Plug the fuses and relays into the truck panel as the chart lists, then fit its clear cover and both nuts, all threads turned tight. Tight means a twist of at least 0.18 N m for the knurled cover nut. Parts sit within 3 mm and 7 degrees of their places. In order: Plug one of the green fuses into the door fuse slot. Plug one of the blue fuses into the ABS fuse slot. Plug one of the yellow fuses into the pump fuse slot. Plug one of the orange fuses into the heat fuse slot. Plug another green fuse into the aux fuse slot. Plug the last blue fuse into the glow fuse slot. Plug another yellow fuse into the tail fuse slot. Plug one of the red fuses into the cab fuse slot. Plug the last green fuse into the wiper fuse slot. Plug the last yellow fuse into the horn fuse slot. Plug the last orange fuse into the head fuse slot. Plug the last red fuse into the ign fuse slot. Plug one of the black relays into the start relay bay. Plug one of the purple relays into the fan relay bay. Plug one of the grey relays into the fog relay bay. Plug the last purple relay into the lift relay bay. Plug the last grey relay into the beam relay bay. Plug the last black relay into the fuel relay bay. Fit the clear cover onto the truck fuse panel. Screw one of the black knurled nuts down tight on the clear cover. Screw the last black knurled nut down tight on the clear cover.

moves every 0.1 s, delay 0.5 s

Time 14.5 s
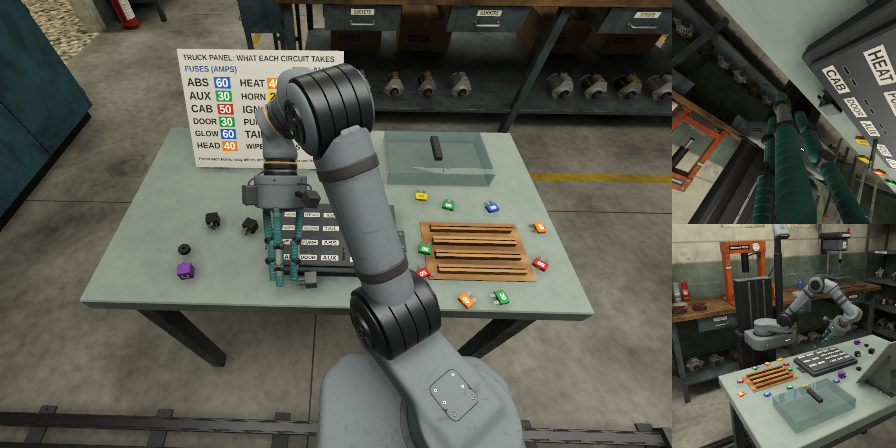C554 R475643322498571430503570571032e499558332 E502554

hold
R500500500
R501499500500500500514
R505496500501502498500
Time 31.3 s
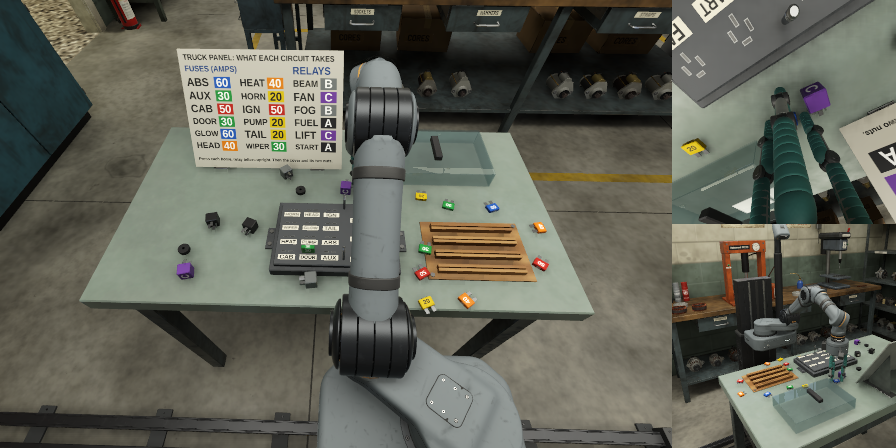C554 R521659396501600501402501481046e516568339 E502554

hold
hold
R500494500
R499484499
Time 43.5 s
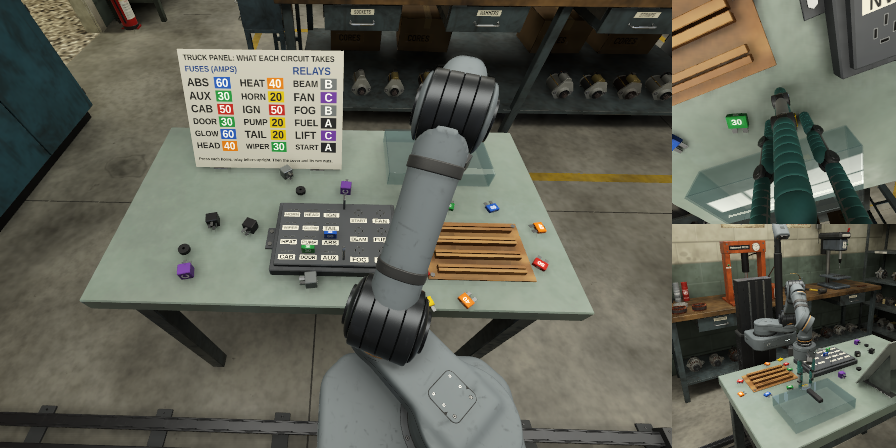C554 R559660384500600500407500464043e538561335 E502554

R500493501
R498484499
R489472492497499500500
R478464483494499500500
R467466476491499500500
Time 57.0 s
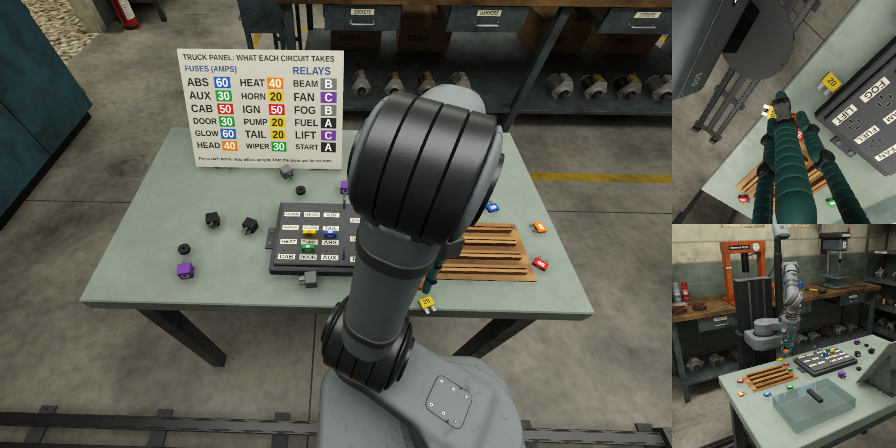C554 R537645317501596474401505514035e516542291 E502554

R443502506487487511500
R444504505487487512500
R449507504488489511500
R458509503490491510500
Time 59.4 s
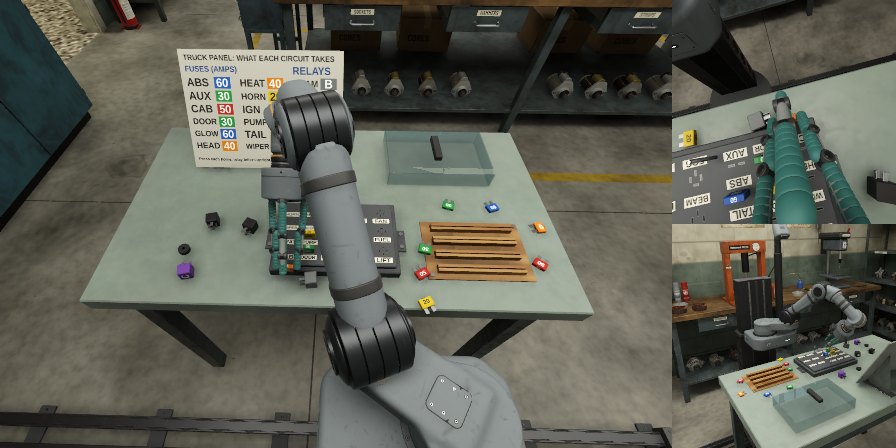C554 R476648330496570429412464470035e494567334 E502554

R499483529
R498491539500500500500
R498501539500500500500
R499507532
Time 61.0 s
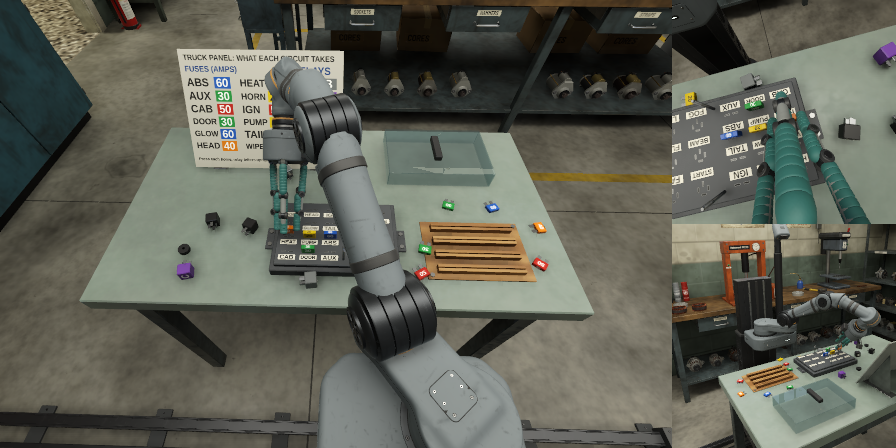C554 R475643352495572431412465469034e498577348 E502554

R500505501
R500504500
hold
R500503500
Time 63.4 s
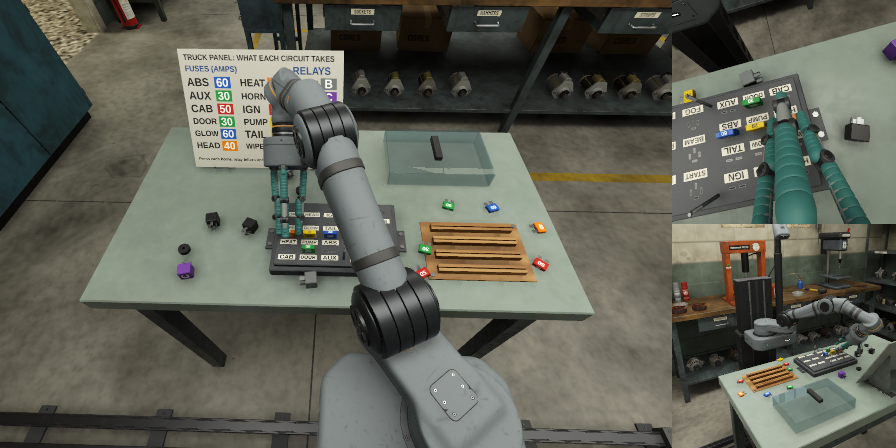C554 R475647352498570428411466469036e497583351 E502554

R503483501
R519480506504501499500
R537483511507502498507
R551487515509504497500
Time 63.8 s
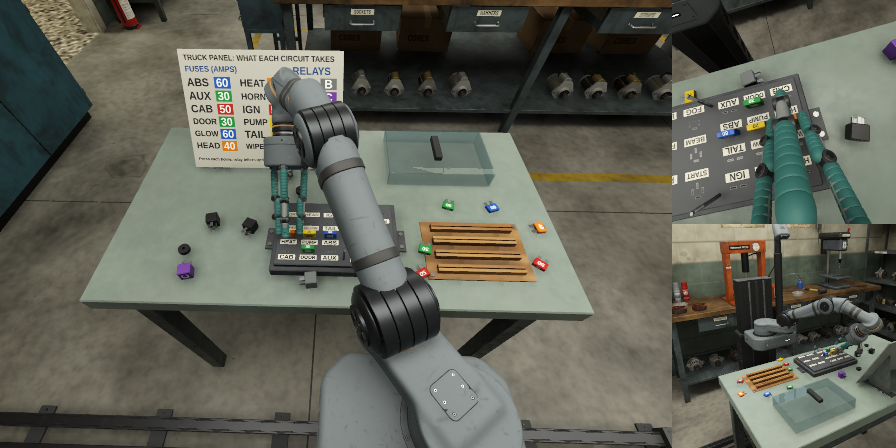C554 R475647352498570428411466469039e497582352 E502554

R558491517510504497500
R562494518511504497500
R562497518512505496500
R562499518512505496500
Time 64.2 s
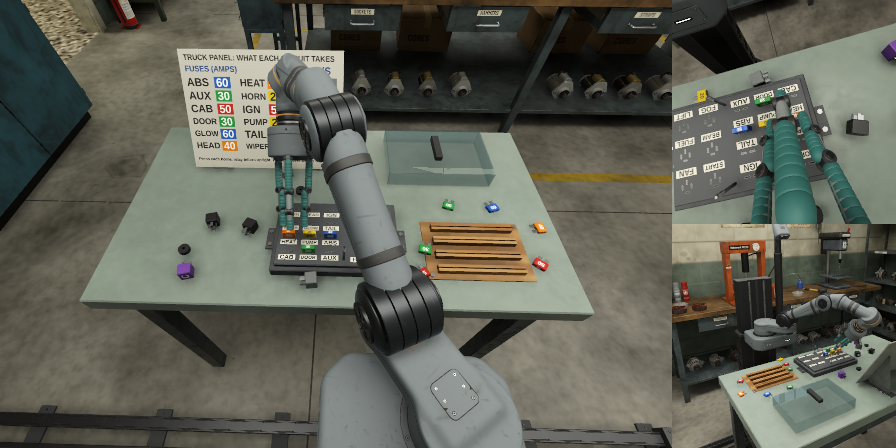C554 R481640354498573431411468468039e500578350 E502554

R562500518511505497500e529489490
R563502518511505497500e528492491
R562503517512505497500e528493491
R562505517512505497500
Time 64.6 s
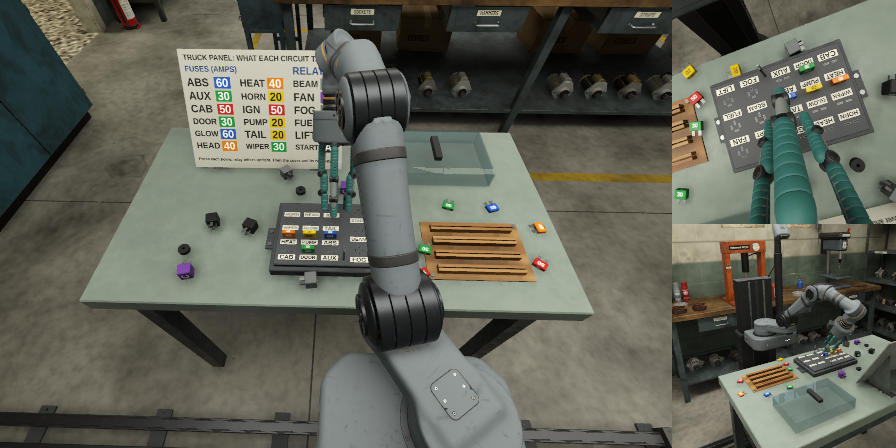C554 R505637361497583444407476470046e514566346 E502554

R562507517512505498500
R561510517512505498500
R559514516512505498500
R552519513510505499500
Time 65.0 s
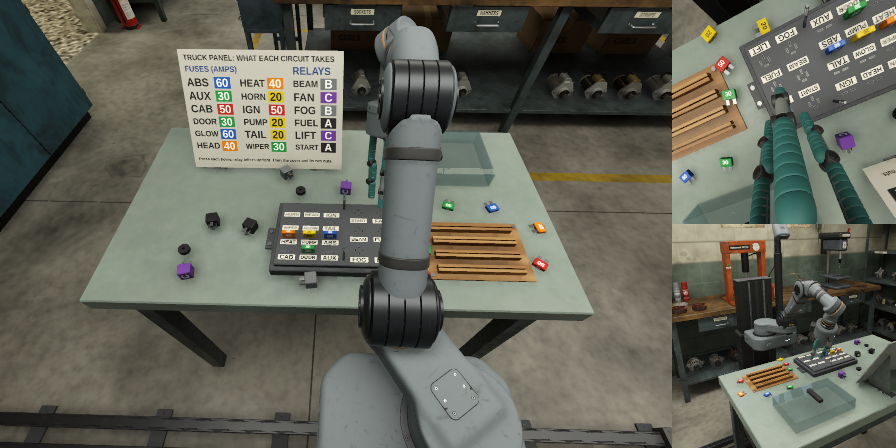C554 R532637368496591459404485475046e527560341 E502554

R543522510509504499500
R527522505506502499500
R511517501503501499500
R501510500
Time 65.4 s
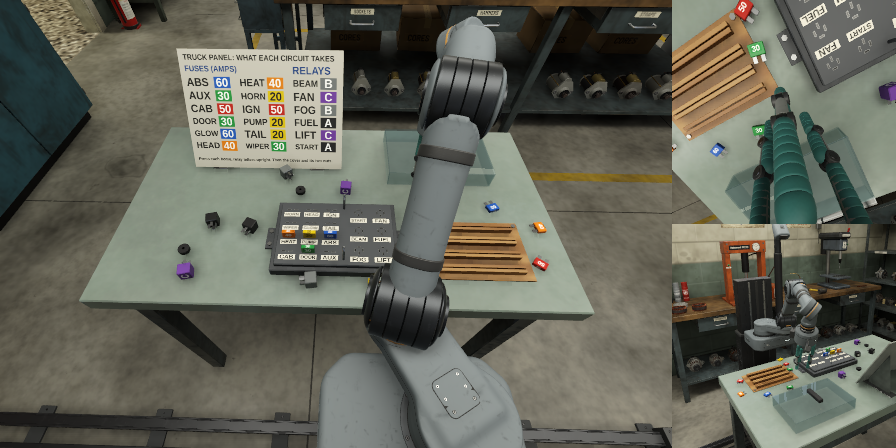C554 R559640375496597476402491481046e540559339 E502554

hold
hold
hold
hold
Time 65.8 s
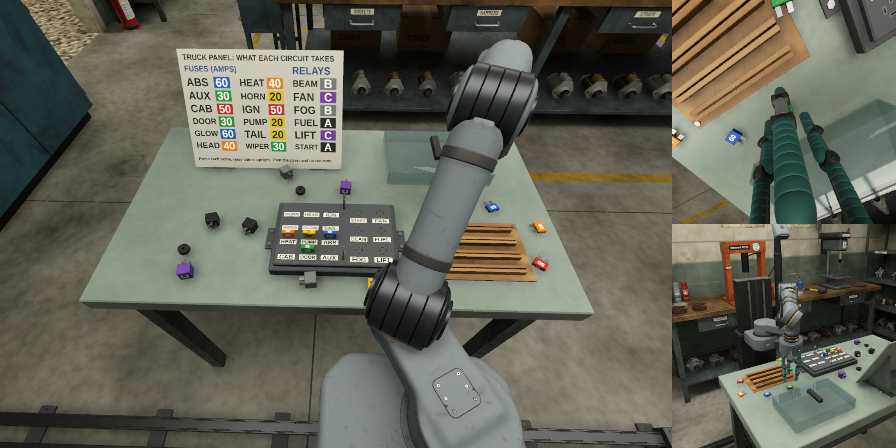C554 R574649378495599486401493485046e550561339 E502554

hold
R499500501
hold
hold
hold
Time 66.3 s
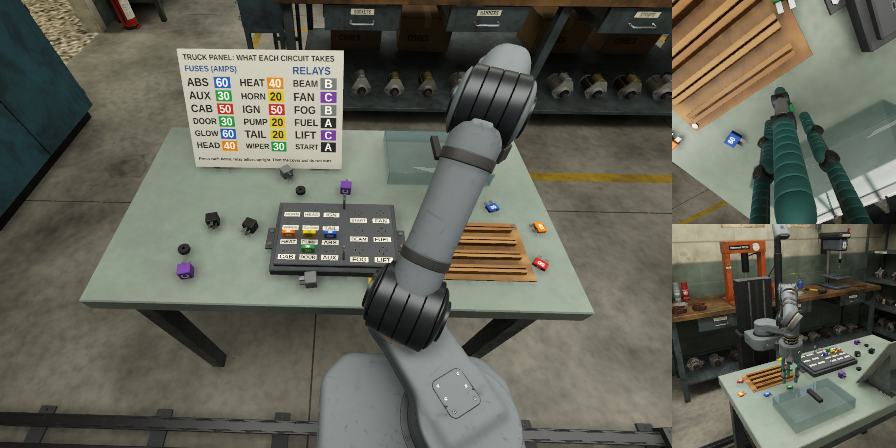C554 R575651378496599486401494485046e550562339 E502554

R501504498501499500500
R502510497501498501500
R501515497501498501500
R501517497
R499514498
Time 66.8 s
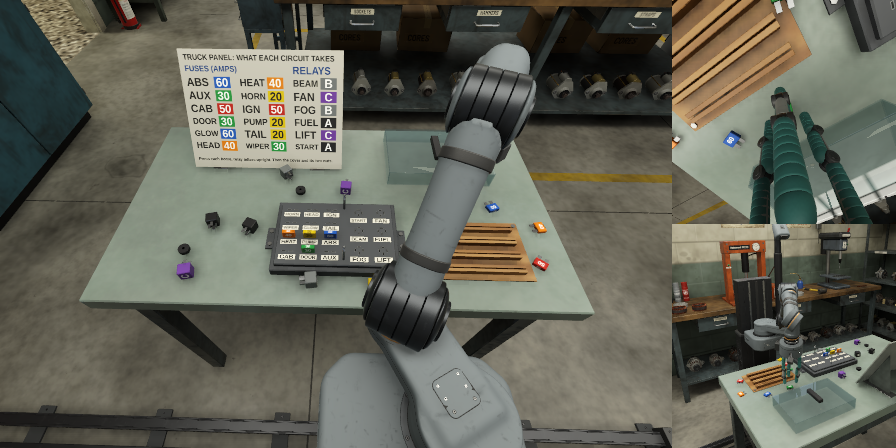C554 R574651378496599486401494485046e550562339 E502554

R499509499
R500504500
hold
R501501500500500500486
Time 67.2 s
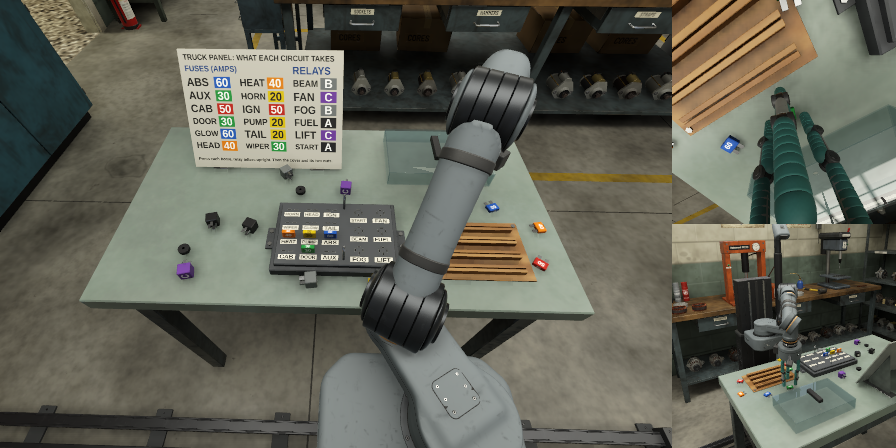C554 R575656377496599488402494483046e551562338 E502554

hold
hold
hold
hold
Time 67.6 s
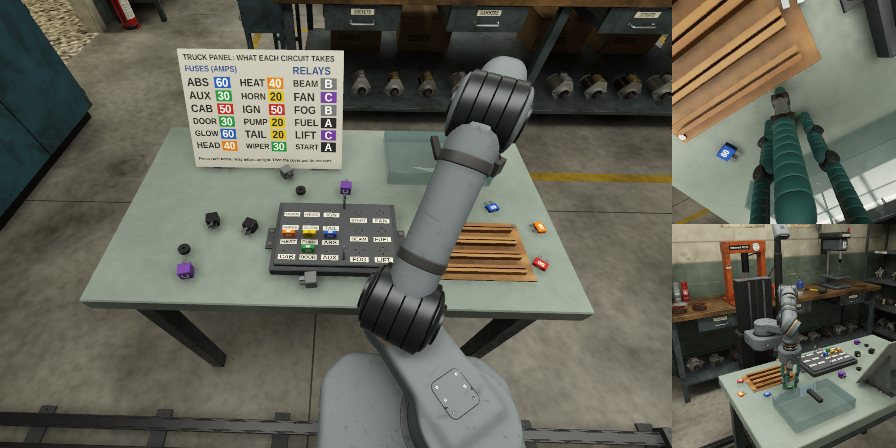C554 R575659377496599488402494483046e551563339 E502554

hold
hold
hold
R499493500
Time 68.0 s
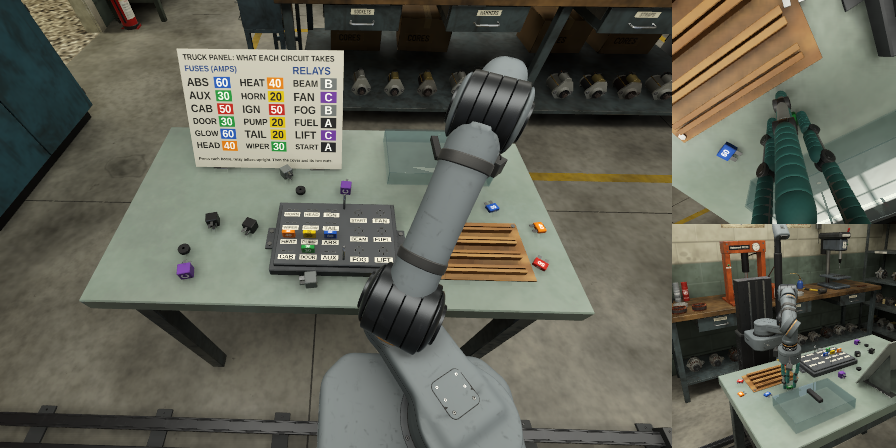C554 R575659377496599488402493483035e551564339 E502554

R497484500499500500500
R487475495497498500500
R474470488495497500500
R461470482493496500500
R453474477491496501500
R449479473490496501500
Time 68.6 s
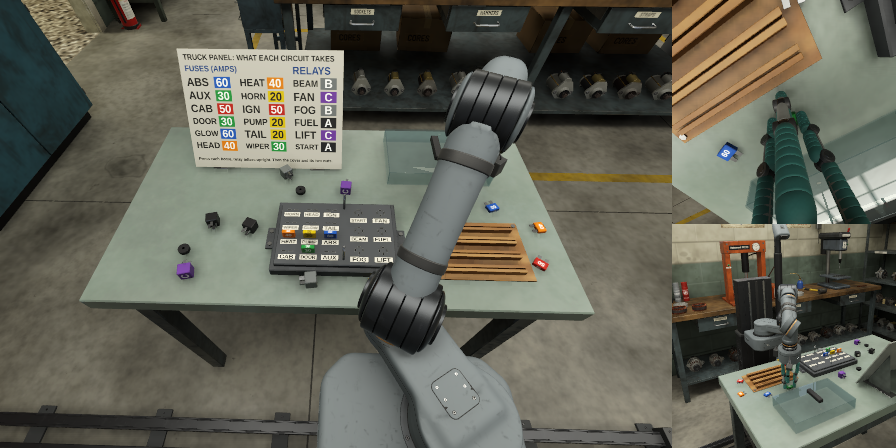C554 R575658377495599488402493483035e551563338 E502554

R448482472489495501500
R447485471489495501500
R447488471489496502500
R447489471489496502500
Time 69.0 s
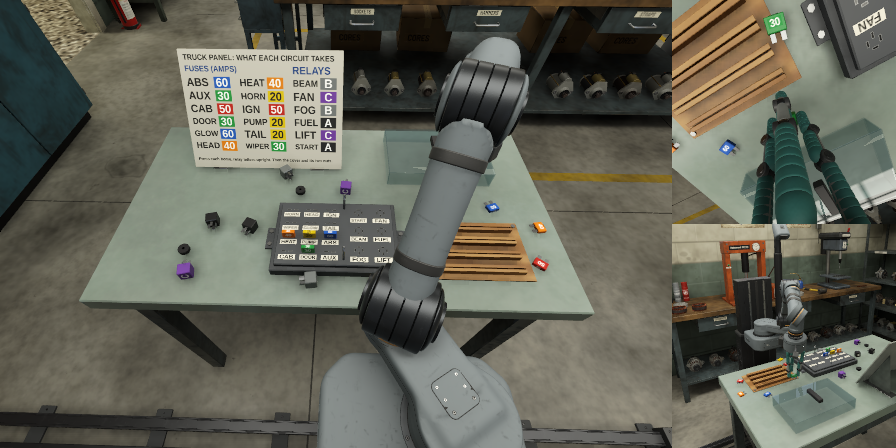C554 R565646373496598482402492480035e544557335 E502554

R447491471489495502500
R446493470489495502500
R446495470489496502500
R447497470489496503500
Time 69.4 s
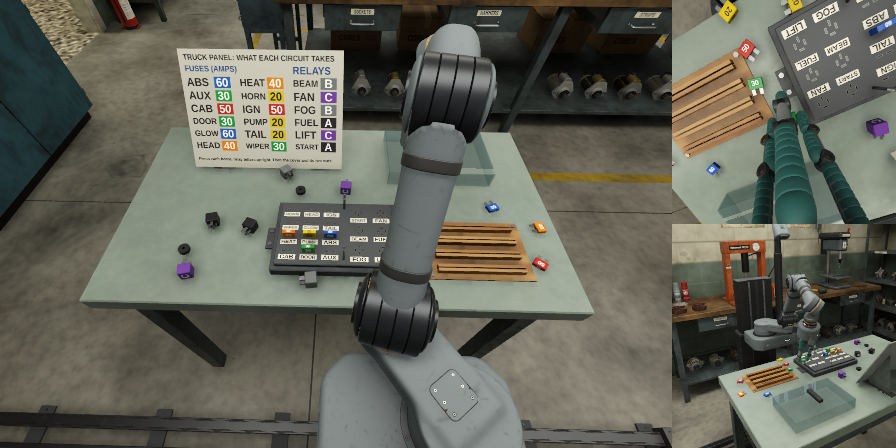C554 R543638361497595468404488474035e531553329 E502554

R447499470490496503500
R447502471490496503500
R447506470490496503500
R448512471490497503500
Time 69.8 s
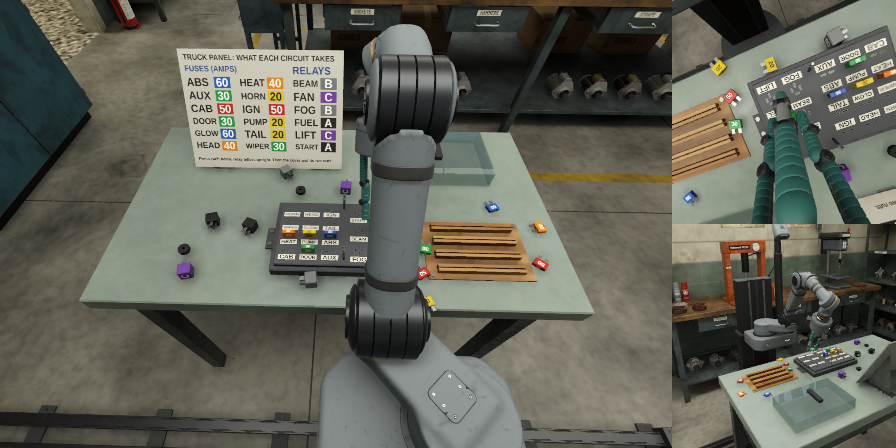C554 R520634349497589454406482470035e520552326 E502554

R451517472491497503500
R461524478493498503500e472519504
R472529485495499503500
R485525492
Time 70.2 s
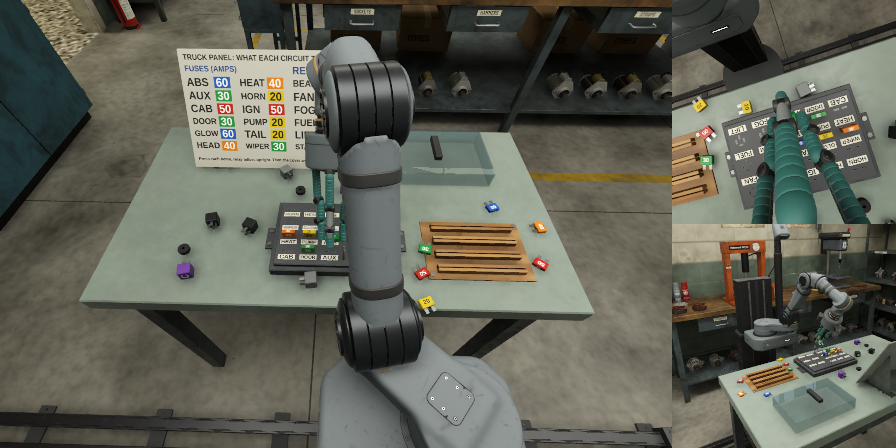C554 R497633336498581441409474467035e508553325 E502554

R495518499500500501500
R500509501
hold
hold
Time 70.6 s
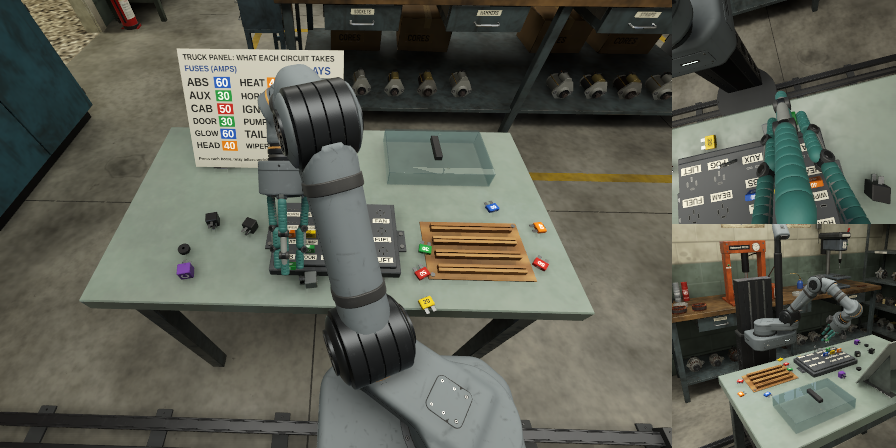C554 R477641325499572431412467467035e495560326 E502554

hold
hold
R501500500
hold
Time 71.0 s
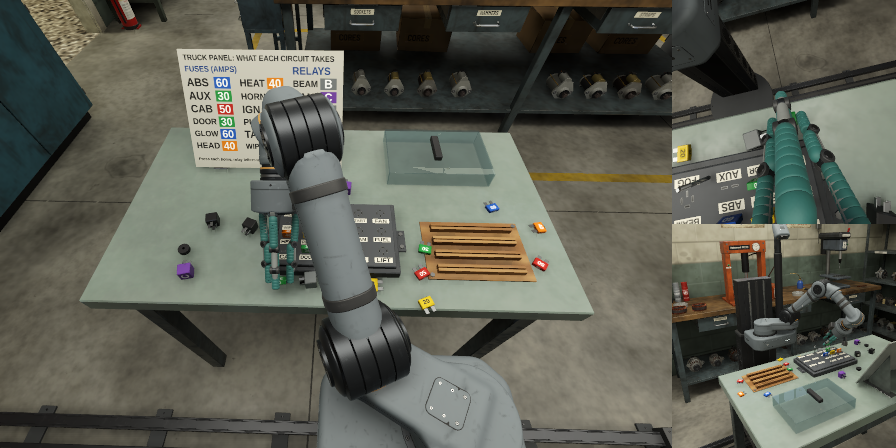C554 R472649322498570429412464467035e491565329 E502554

hold
hold
R500503503500501500500
R500506507
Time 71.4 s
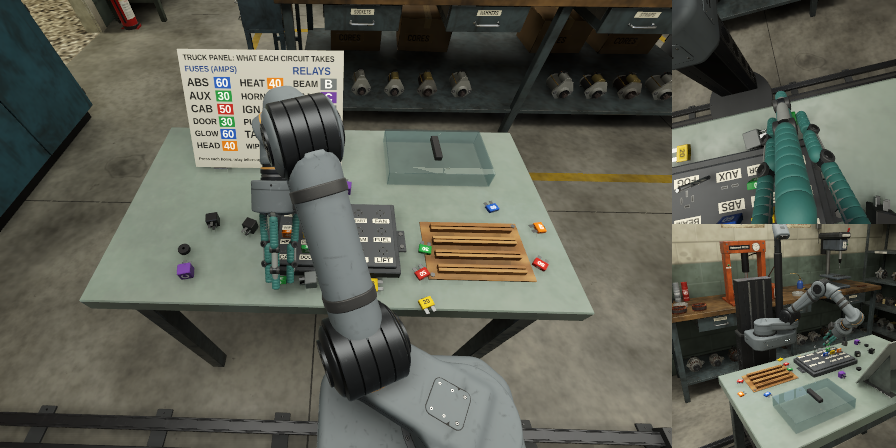C554 R473649323498571429413464467035e491565328 E502554

R500504511500501500500
R500499512500501500500
R500495513
R500495515
R500497514
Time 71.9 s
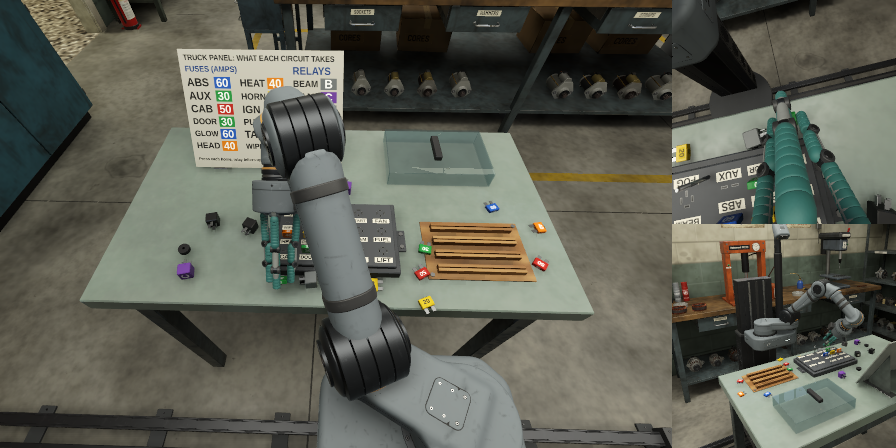C554 R473650324497571429412464468035e491565329 E502554

R501499510
R500500506
R500499503501500501490
R500494501
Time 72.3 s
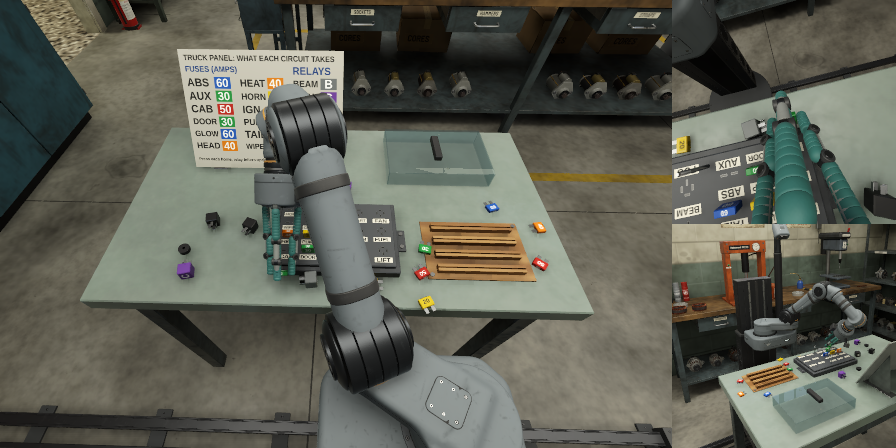C554 R473649328497570429412464469035e492567333 E502554

R501488500
R506478501
R513472502
R525475508
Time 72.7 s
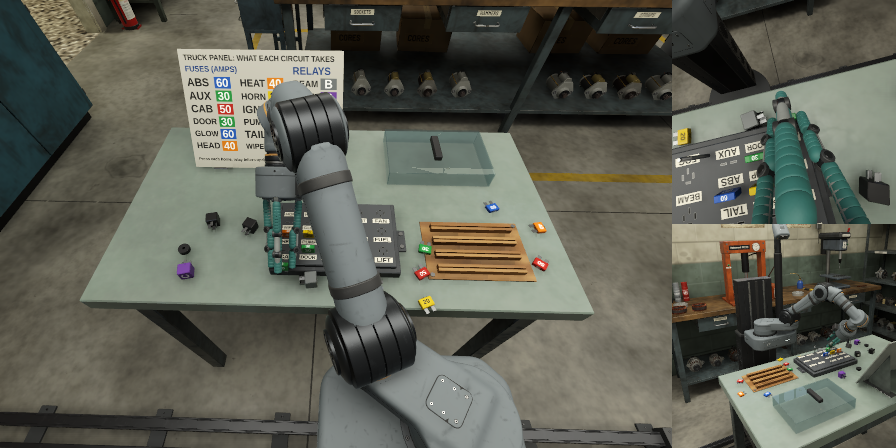C554 R473648331497570429412464469035e493569335 E502554

R535482513
R540492517499500500500
R541501518500500499500
R534511515
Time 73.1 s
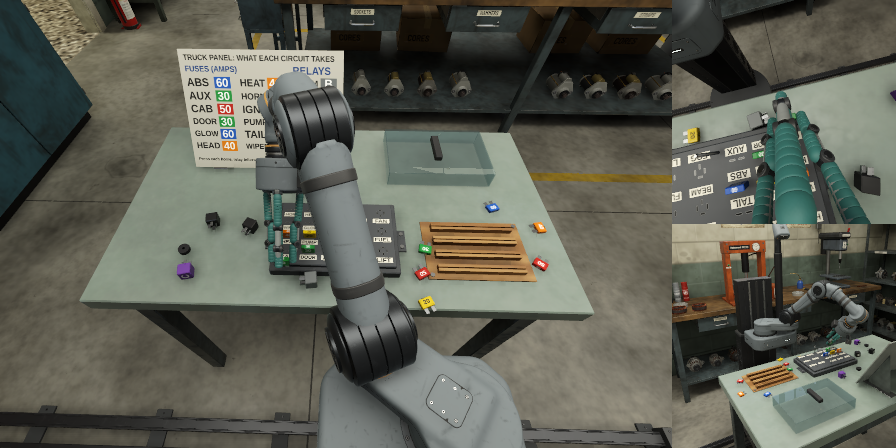C554 R475641332496571430412464468034e495565333 E502554

R525518511
R514518506
R505513502
R500507500
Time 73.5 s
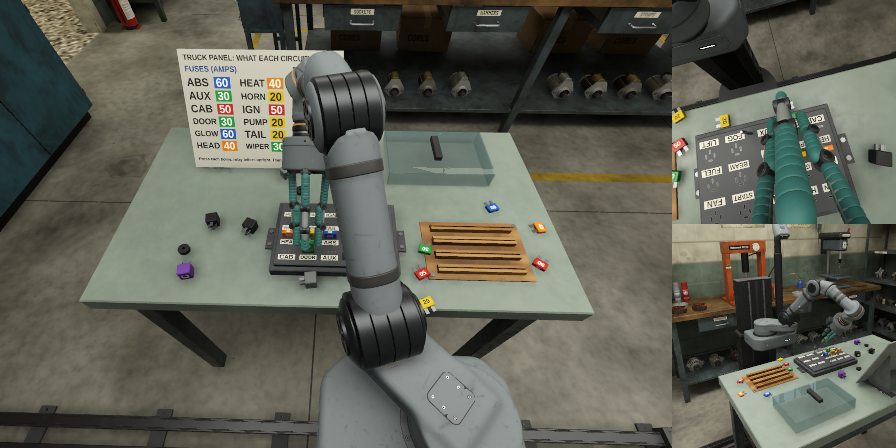C554 R490635338496571430412464469034e504561335 E502554

hold
hold
hold
R500501500502499499500
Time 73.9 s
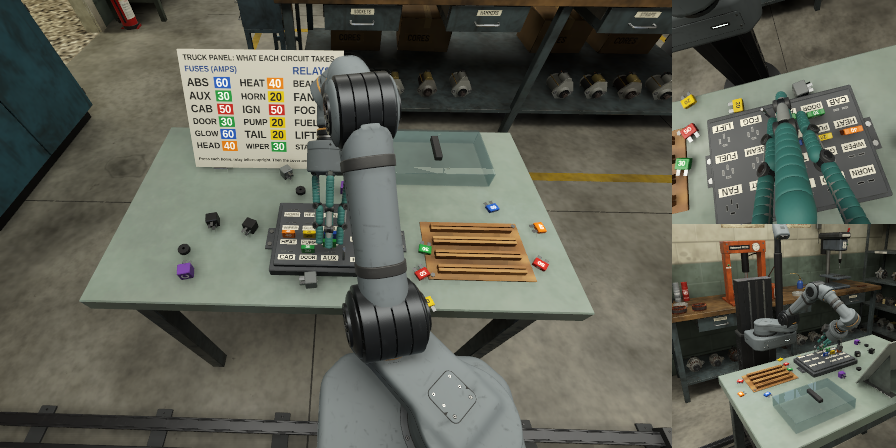C554 R499642341496571430412464469034e510564340 E502554

R500503499504499499500
R499506499503499499500
R500507500
R500505501
